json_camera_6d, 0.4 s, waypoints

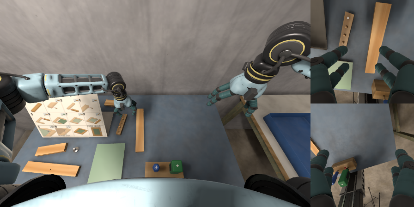R 271 3 411, 0 57 82, 94 28 -20, 112, tips 19 -66 131, 19 66 131, -19 66 131, -19 -66 131. L -161 45 630, -1 58 81, 99 -13 10, 54, tips 19 37 131, 19 -33 131, -19 -33 131, -19 33 131. Base. Head 0 55. Camera 721, 0 -57 -82
{"right": {"position": [0.271, 0.003, 0.411], "rotation": [0.345, -0.774, 0.531, 0.939, 0.283, -0.197], "gripper": 0.112, "thumb": [0.019, -0.066, 0.131], "index": [0.019, 0.066, 0.131], "middle": [-0.019, 0.066, 0.131], "ring": [-0.019, -0.066, 0.131]}, "left": {"position": [-0.161, 0.045, 0.630], "rotation": [-0.160, -0.804, 0.573, 0.987, -0.126, 0.098], "gripper": 0.054, "thumb": [0.019, 0.037, 0.131], "index": [0.019, -0.033, 0.131], "middle": [-0.019, -0.033, 0.131], "ring": [-0.019, 0.033, 0.131]}, "base": [0.000, 0.000, 0.000], "head": [-0.002, 0.961]}

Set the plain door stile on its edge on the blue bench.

{"right": {"position": [0.272, 0.004, 0.411], "rotation": [0.345, -0.773, 0.532, 0.939, 0.283, -0.197], "gripper": 0.112, "thumb": [0.019, -0.066, 0.131], "index": [0.019, 0.066, 0.131], "middle": [-0.019, 0.066, 0.131], "ring": [-0.019, -0.066, 0.131]}, "left": {"position": [-0.107, 0.081, 0.757], "rotation": [-0.068, -0.820, 0.569, 0.998, -0.057, 0.036], "gripper": 0.072, "thumb": [0.019, 0.044, 0.131], "index": [0.019, -0.044, 0.131], "middle": [-0.019, -0.044, 0.131], "ring": [-0.019, 0.045, 0.131]}, "base": [0.000, 0.000, 0.000], "head": [0.001, 0.961]}
